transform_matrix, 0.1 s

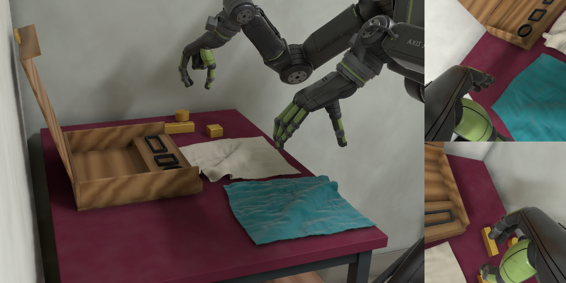R 516 -321 172, -1 0 -100, 72 -70 0, 39, tips 15 20 124, 24 73 126, 6 74 125, -10 40 66, -21 39 59. L 404 111 172, 0 0 -100, -96 29 0, 96, tips 15 12 123, 21 -106 124, 4 -106 125, -13 -107 122, -28 -104 102. Base. Camera 832 965 546, -25 -89 -37, -96 26 1
right matrix: 0.699 0.715 -0.006 0.516 0.715 -0.699 -0.001 -0.321 -0.005 -0.004 -1.000 0.172; gripper: 0.039; thumb: 0.015 0.020 0.124; index: 0.024 0.073 0.126; middle: 0.006 0.074 0.125; ring: -0.010 0.040 0.066; little: -0.021 0.039 0.059
left matrix: -0.289 -0.957 0.002 0.404 -0.957 0.289 -0.004 0.111 0.003 -0.003 -1.000 0.172; gripper: 0.096; thumb: 0.015 0.012 0.123; index: 0.021 -0.106 0.124; middle: 0.004 -0.106 0.125; ring: -0.013 -0.107 0.122; little: -0.028 -0.104 0.102
base: 0.000 0.000 0.000

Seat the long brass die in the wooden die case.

right matrix: 0.802 0.597 -0.007 0.521 0.597 -0.802 0.001 -0.339 -0.006 -0.005 -1.000 0.163; ring: -0.011 0.040 0.066
left matrix: -0.291 -0.957 0.001 0.404 -0.957 0.291 -0.003 0.111 0.003 -0.002 -1.000 0.172
